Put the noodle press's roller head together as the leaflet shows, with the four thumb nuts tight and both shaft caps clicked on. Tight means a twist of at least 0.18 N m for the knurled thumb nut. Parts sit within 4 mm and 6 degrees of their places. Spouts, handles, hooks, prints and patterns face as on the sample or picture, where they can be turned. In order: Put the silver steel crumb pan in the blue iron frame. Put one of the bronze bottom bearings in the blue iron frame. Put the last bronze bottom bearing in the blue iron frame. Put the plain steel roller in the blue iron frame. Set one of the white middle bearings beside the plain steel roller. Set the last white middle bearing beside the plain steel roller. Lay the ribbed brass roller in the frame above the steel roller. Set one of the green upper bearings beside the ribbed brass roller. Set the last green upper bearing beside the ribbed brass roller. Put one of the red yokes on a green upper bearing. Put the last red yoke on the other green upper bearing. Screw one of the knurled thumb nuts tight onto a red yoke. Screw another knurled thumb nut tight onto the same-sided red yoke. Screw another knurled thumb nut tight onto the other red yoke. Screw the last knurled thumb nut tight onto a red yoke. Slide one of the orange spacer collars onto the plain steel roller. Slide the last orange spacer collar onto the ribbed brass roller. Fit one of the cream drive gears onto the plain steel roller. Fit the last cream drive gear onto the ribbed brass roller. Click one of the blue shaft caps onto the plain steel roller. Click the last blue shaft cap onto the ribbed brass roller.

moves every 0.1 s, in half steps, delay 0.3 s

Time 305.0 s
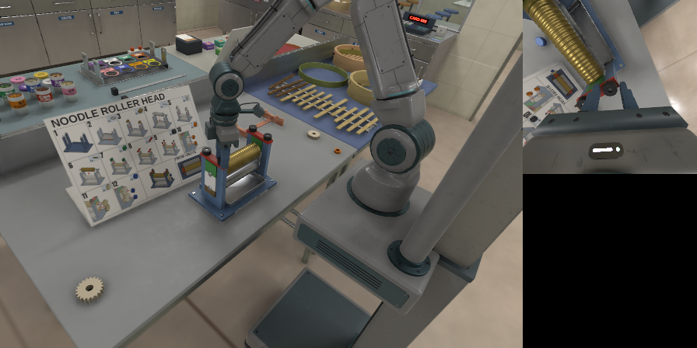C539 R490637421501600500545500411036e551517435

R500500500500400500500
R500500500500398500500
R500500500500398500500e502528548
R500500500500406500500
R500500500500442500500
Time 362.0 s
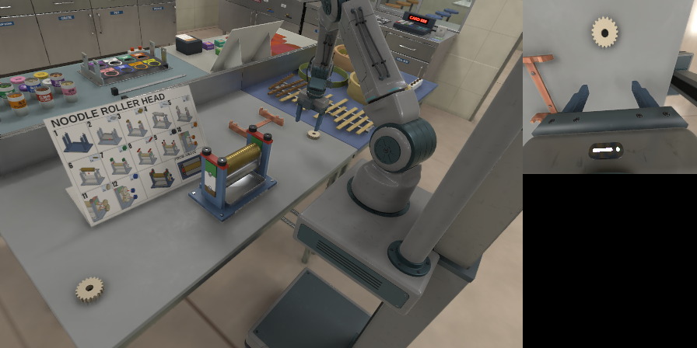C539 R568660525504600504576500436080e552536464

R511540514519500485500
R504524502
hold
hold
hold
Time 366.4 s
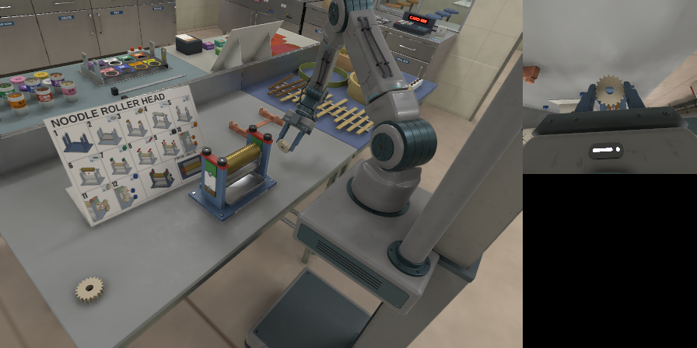C539 R540667490456574448576499435050e565546478

R485498481
R495500493
hold
hold
hold
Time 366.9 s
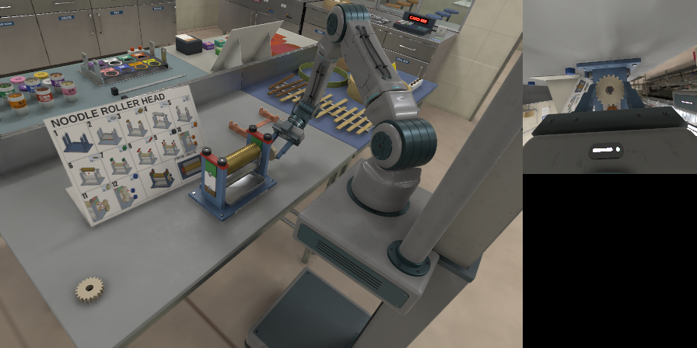C539 R528665476444550434576499435050e566554483

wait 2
R497500496497502501504
R493498492
R493498492
R493500492
R491500491
R490500488
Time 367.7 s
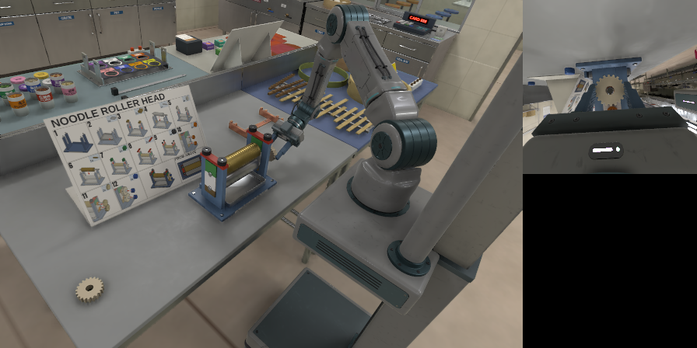C539 R527665475443549434575499434050e566554483

R486500484
R482500478
R482500478
R486500484
R493500492
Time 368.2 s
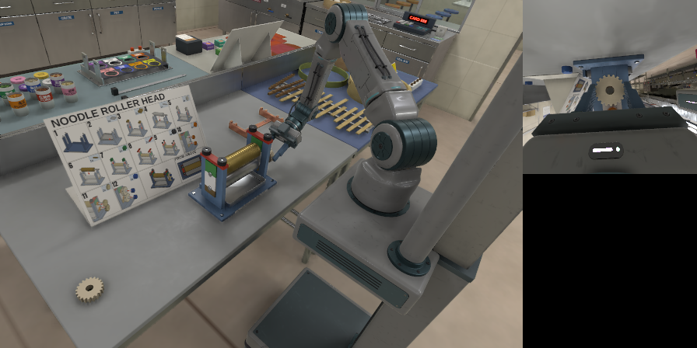C539 R525666472443549434575499434050e564554483

hold
hold
R501500498500500500512
hold
R500500500
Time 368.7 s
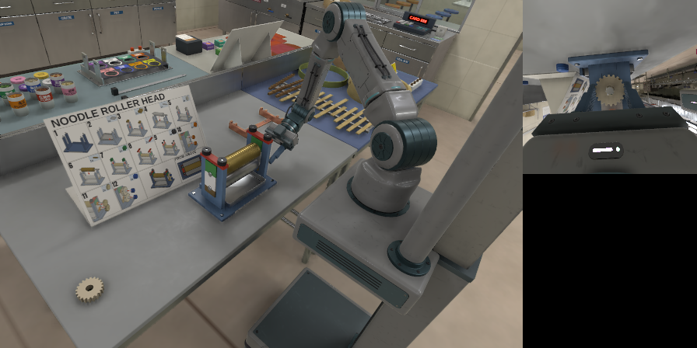C539 R522666469443549434575499434050e562553481

hold
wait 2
R511500514
R525500531
R536498543503498504500
R542492550510496507517
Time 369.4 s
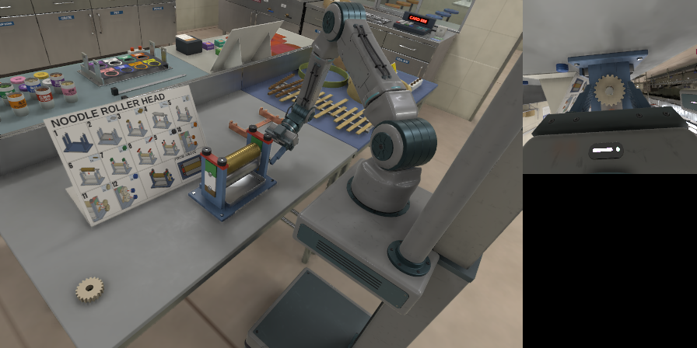C539 R522666469443549434575499434062e563553481

R541458548518490514500
R534420540524486519500e541434476
R520394523529484519500e539410455
R504384502530482520500
R483390471529480522500
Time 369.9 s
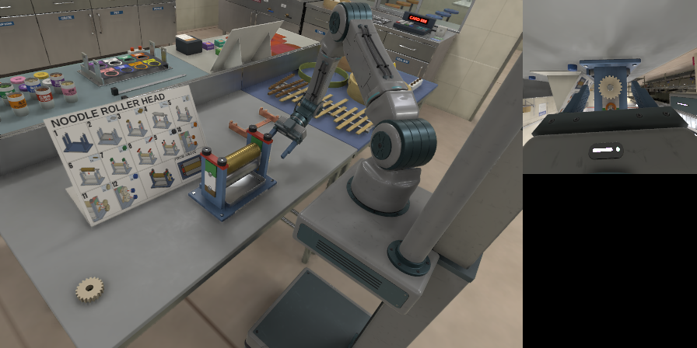C539 R531662480443550435578508438079e569551483

R468404443529480522500
R457428422529482519500
R449450405529482519500
R445468396529480519500
R444480393529478517500
